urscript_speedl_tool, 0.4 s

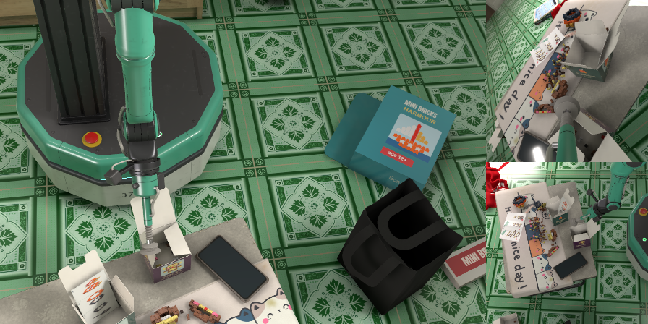R -82 1249 584, 11 72 -69, -82 45 34, 40. Camera 1372, 8 83 55, 100 -9 0

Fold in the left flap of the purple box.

speedl(in_tool([-0.061, -0.004, 0.040, 0.02, -0.03, -0.03]), a=5)
rq_move(0)
